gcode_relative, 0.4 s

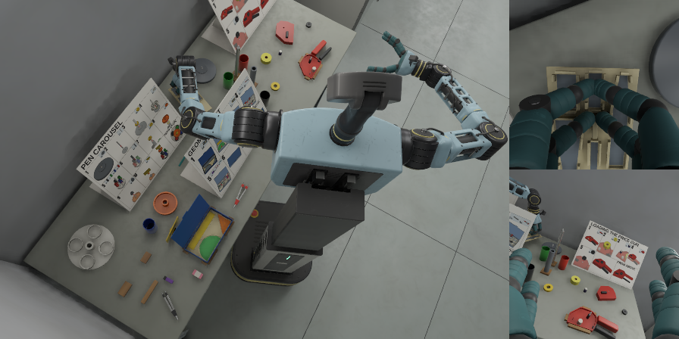R 521 -198 393, 35 93 -8, 87 -29 41, 112, tips 19 -66 131, 19 66 131, -19 66 131, -19 -66 131. L 475 524 60, 15 15 -98, 73 -68 0, 0, tips 18 5 129, 19 -5 130, -19 -6 130, -19 9 130. Base. Camera -418 270 1560, 35 -5 -93, 10 -99 9

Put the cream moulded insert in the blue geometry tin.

T1 G91 G1 X-0.3 Y0.1 Z0.2
T2 G91 G1 X0.1 Y-0.5 Z90.3
